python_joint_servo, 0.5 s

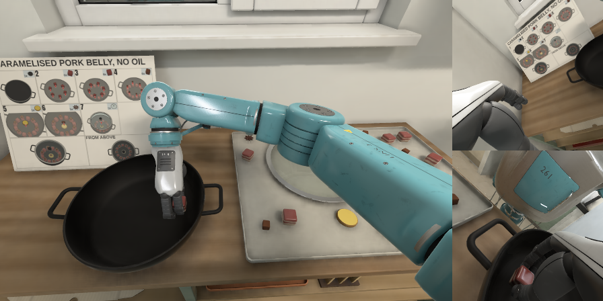R joints 95 15 -77 70 113 -102 -97, 503 -56 43, 0 0 -100, -92 40 0, 23, tips 15 26 124, 21 64 126, 4 65 125. L joints 83 70 -12 134 90 -115 51, 410 330 264, 0 0 -100, -100 0 0, 96, tips 15 12 123, 21 -106 124, 4 -106 125. Torso joints 149. Base. Head -26 42. Camera 218 -36 436, 67 -32 -66, -43 -90 0
right.servo_j([1.660, 0.258, -1.351, 1.220, 1.969, -1.778, -1.699])
right.gripper.move(0.023)
right.move_thumb(0.015, 0.026, 0.124)
right.move_index(0.021, 0.064, 0.126)
right.move_middle(0.004, 0.065, 0.125)
left.servo_j([1.441, 1.224, -0.210, 2.337, 1.564, -2.013, 0.886])
left.gripper.move(0.096)
left.move_thumb(0.015, 0.012, 0.123)
left.move_index(0.021, -0.106, 0.124)
left.move_middle(0.004, -0.106, 0.125)
torso.move(0.149)
base.move(0.000, 0.000, 0.000)
head.move(-0.447, 0.725)

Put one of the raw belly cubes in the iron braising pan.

right.servo_j([1.644, 0.258, -1.387, 1.209, 1.964, -1.744, -1.729])
right.gripper.move(0.025)
right.move_thumb(0.015, 0.025, 0.124)
right.move_index(0.021, 0.065, 0.126)
right.move_middle(0.004, 0.066, 0.125)
left.servo_j([1.437, 1.225, -0.209, 2.338, 1.562, -2.010, 0.885])
head.move(-0.444, 0.726)
